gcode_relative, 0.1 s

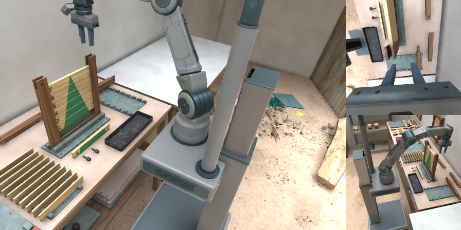R 605 -23 401, 0 0 -100, 100 -2 0, 36. Base. Camera -167 770 827, 30 -74 -60, -89 -45 10

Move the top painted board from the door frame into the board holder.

G91 G1 X-8.5 Y22.5 Z-1.7
